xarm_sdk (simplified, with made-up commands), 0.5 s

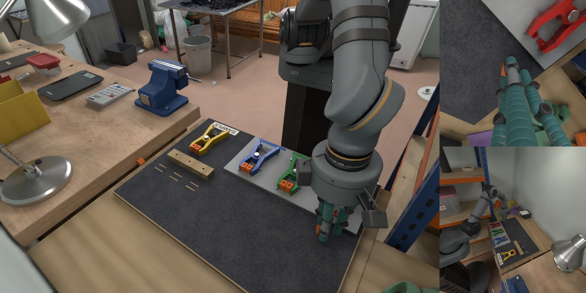R 552 235 44, -3 4 -100, -100 3 3, 22. Base. Camera 902 260 529, -59 -48 -65, -59 81 -7
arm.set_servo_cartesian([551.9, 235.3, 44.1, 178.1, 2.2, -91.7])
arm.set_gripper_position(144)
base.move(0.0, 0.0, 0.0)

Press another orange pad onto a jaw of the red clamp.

arm.set_servo_cartesian([554.9, 230.4, 46.7, 156.1, 34.2, -99.0])
arm.set_gripper_position(62)
base.move(0.0, -0.1, 0.0)
